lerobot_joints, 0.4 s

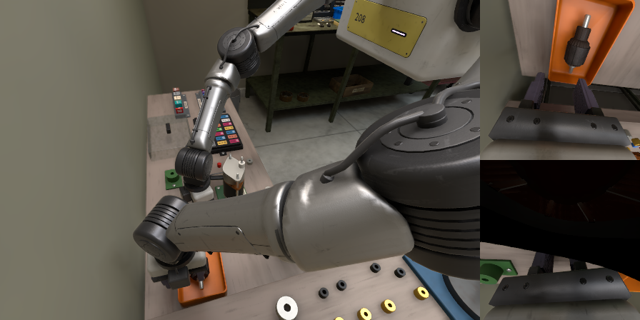R joints 61 -5 -110 44 80 -58 -135, 529 46 14, 0 0 -100, -23 97 0, 26. L joints 79 31 -120 68 -86 53 -54, 589 265 101, 0 0 -100, -100 4 0, 50. Torso joints 525. Base. Camera 542 468 591, -21 -69 -69, -96 27 3
{"right_j1.pos": 61.0, "right_j2.pos": -5.5, "right_j3.pos": -110.2, "right_j4.pos": 44.3, "right_j5.pos": 79.7, "right_j6.pos": -58.3, "right_j7.pos": -135.3, "right_grip.pos": 28, "left_j1.pos": 78.5, "left_j2.pos": 30.7, "left_j3.pos": -120.5, "left_j4.pos": 67.9, "left_j5.pos": -85.5, "left_j6.pos": 52.8, "left_j7.pos": -53.8, "left_grip.pos": 54, "t1.pos": 524.9, "forward.pos": 0.0, "left.pos": 0.0, "turn_left.pos": 0.0}

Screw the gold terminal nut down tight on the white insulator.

{"right_j1.pos": 61.0, "right_j2.pos": -5.6, "right_j3.pos": -110.2, "right_j4.pos": 44.1, "right_j5.pos": 79.7, "right_j6.pos": -58.3, "right_j7.pos": -135.4, "right_grip.pos": 0, "left_j1.pos": 78.5, "left_j2.pos": 30.7, "left_j3.pos": -120.5, "left_j4.pos": 67.9, "left_j5.pos": -85.5, "left_j6.pos": 52.7, "left_j7.pos": -53.8, "left_grip.pos": 54, "t1.pos": 525.0, "forward.pos": 0.0, "left.pos": 0.0, "turn_left.pos": 0.0}
